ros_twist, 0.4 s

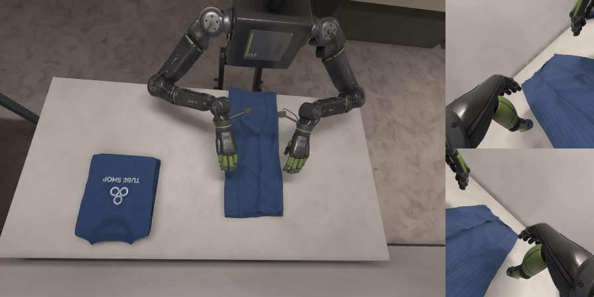R 505 -128 919, 33 8 -94, 92 20 34, 74, tips 15 4 125, 21 91 126, 4 94 125, -13 93 121, -28 93 108. L 507 118 913, 32 -6 -95, -92 20 -33, 74, tips 15 -3 124, 21 -89 125, 4 -94 125, -13 -95 122, -27 -95 107. Base. Camera 728 -237 1740, -31 9 -95, 0 100 10

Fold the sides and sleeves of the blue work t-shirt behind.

right_twist: {linear: {x: 0.083, y: 0.004, z: 0.000}, angular: {x: -0.01, y: 0.05, z: 0.00}}
right_gripper: {position: 0.053}
right_thumb: {thumb_x: 0.000, thumb_y: 0.021, thumb_z: -0.001}
right_index: {index_x: 0.000, index_y: -0.022, index_z: 0.000}
right_middle: {middle_x: 0.000, middle_y: -0.027, middle_z: 0.000}
right_ring: {ring_x: 0.000, ring_y: -0.023, ring_z: 0.000}
right_little: {little_x: 0.000, little_y: -0.024, little_z: 0.002}
left_twist: {linear: {x: 0.080, y: -0.003, z: 0.001}, angular: {x: 0.01, y: 0.06, z: 0.00}}
left_gripper: {position: 0.052}
left_thumb: {thumb_x: 0.000, thumb_y: -0.020, thumb_z: -0.001}
left_index: {index_x: 0.000, index_y: 0.024, index_z: 0.001}
left_middle: {middle_x: 0.000, middle_y: 0.025, middle_z: 0.000}
left_ring: {ring_x: 0.000, ring_y: 0.025, ring_z: 0.000}
left_little: {little_x: 0.000, little_y: 0.025, little_z: 0.005}
cmd_vel: {linear: {x: 0.000, y: 0.000}, angular: {z: 0.000}}
